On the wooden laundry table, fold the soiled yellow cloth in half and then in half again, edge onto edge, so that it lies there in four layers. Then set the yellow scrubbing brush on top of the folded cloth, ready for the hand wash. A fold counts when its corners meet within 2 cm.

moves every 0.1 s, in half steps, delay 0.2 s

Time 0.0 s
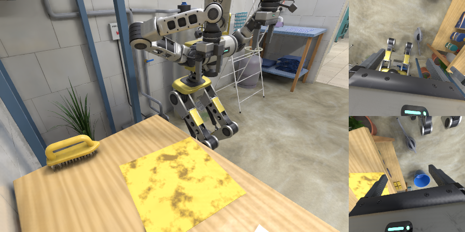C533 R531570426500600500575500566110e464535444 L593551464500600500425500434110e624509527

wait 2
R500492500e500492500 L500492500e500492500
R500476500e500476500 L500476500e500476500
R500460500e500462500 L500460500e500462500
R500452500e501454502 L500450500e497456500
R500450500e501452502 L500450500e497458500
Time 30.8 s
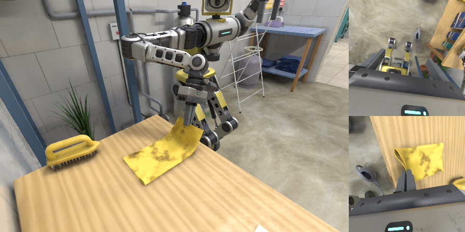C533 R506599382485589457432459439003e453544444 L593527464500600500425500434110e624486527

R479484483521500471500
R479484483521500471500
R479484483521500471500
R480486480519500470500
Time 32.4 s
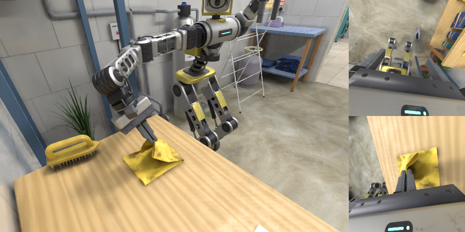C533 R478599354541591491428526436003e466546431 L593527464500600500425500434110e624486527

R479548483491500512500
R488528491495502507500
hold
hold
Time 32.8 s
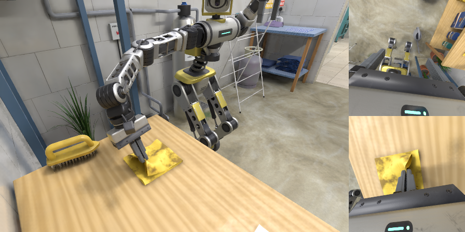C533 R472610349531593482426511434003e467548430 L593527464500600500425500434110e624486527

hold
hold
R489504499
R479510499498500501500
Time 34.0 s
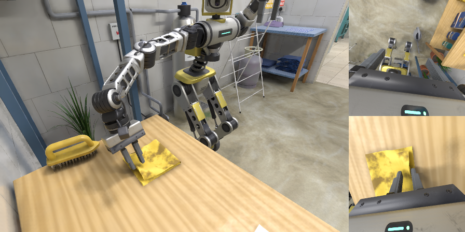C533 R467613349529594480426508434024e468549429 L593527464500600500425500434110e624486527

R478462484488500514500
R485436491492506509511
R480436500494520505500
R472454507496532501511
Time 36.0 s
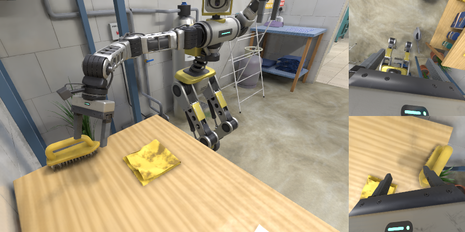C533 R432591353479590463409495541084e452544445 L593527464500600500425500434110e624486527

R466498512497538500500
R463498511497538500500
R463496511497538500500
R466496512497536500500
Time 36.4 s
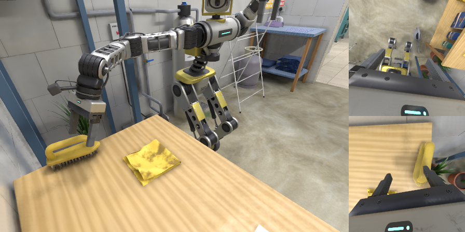C533 R424591356469590468424497565084e453544444 L593527464500600500425500434110e624486527

R469498512497534500500
R469498512497534500500
R473498508497528500500
R482498506497520500500
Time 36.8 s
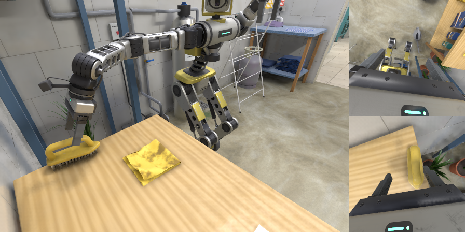C533 R416590358462589476445499583084e455544442 L593527464500600500425500434110e624486527

R490498503500512500500
hold
hold
hold
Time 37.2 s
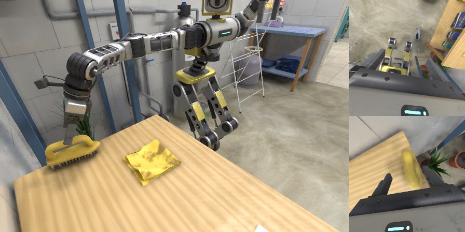C533 R414590359460589479453500589084e457544440 L593527464500600500425500434110e624486527

R485516507498494501492
R473536508498490504500
R478550507500492503500
R492554503
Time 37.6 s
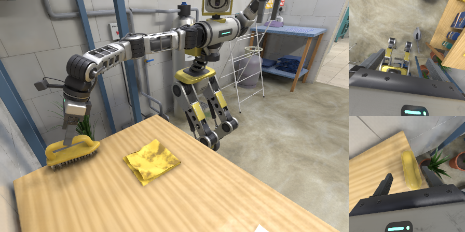C533 R411593360460588477450500587076e455544442 L593527464500600500425500434110e624486527

R498546501
R500534500
R500518500
hold
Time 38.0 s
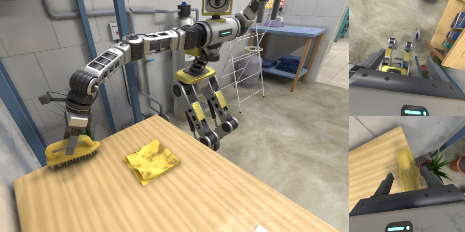C533 R410603361460588476449500586076e456545441 L593527464500600500425500434110e624486527

hold
R500500500500500500460
R500500500500500500460
R500500500500500500460
R500500500500500500467
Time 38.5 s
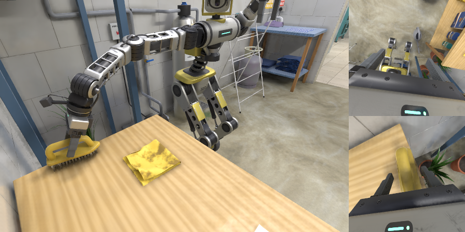C533 R410604361460588476449500586059e456545441 L593527464500600500425500434110e624486527

hold
hold
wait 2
R502476499
R507452499
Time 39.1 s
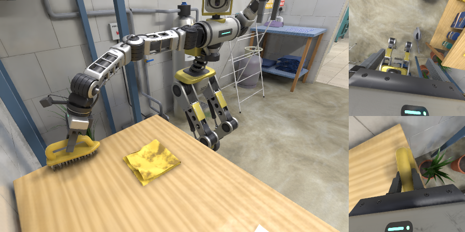C533 R410604361460588476449500586026e456545441 L593527464500600500425500434110e624486527

R526438500500506500500
R544436498498514501500e493500508
R570456496498522501500
R590480495500528500500
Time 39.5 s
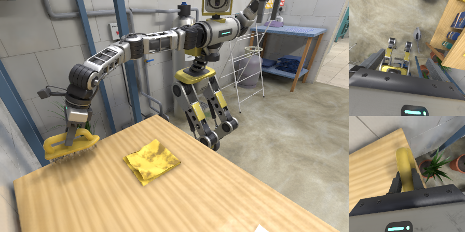C533 R414594360459588478452500588026e454544443 L593527464500600500425501434110e624486527

R600494495500528500500
R600500495500528500500
R599502496502530499500
R600500495502530499500
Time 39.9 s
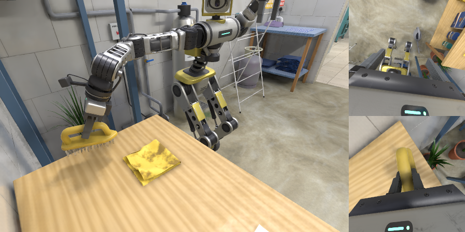C533 R433589359455588486470500595026e458545439 L593527464500600500425500434110e624486527

R600500495500530500500e543500461
R599500496499530498500e546496461
R594502497500528500500e550498461 Le503496500
R586506496500524500500e550504463
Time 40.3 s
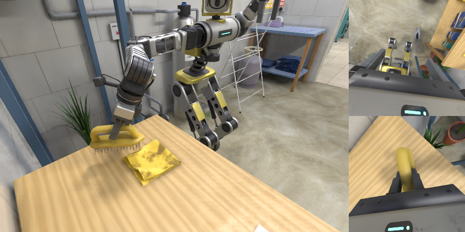C533 R455589358453588496492500600026e467545430 L593527464500600500425500434110e624485527

R560518496500518500500e537506476
R532530498500510500500
R513522500
R503508500
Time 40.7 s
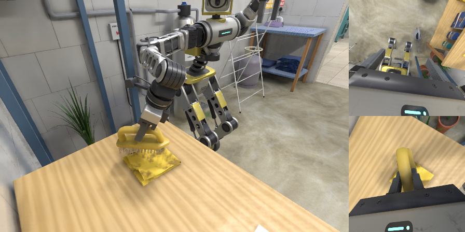C533 R471592358453588504509500600026e475546424 L593527464500600500425500434110e624486527

hold
R500500500
R500502500
R500518500
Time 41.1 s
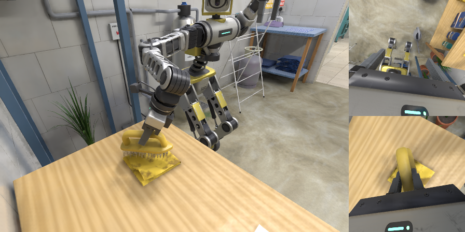C533 R472595358453588504509500600026e476546424 L593527464500600500425500434110e624486527

R500532500
R500538500
R500534500
R500518500
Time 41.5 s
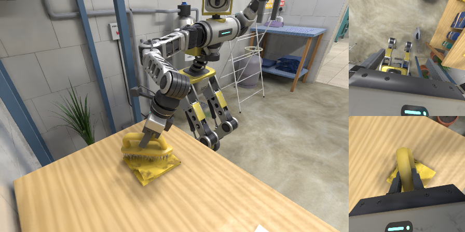C533 R472599358453588504509500600026e476548424 L593527464500600500425500434110e624486527

hold
hold
R500500500
R500500500499500498534
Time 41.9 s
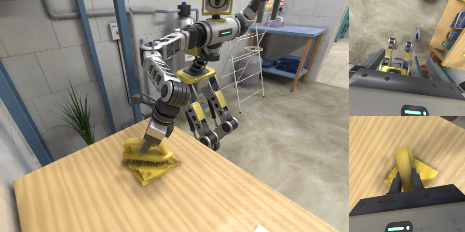C533 R472603358453588504509500600026e476548424 L593527464500600500425500434110e624486527

hold
R500500500
hold
R502496499
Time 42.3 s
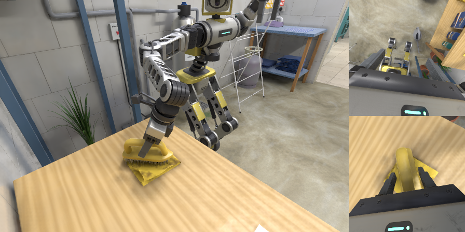C533 R472603358453588504509501600060e475548424 L593527464500600500425500434110e624486527

R500476500496500501500
R499452498490500503506
R498432501484500505500
R502424506478500507518
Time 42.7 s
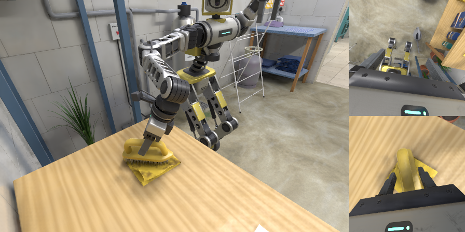C533 R472598358453588500509504599066e474547425 L593527464500600500425500434110e624486527

R505428519473500508500
R508438529472500509517
R509448531473502508500
R508456529477502506509
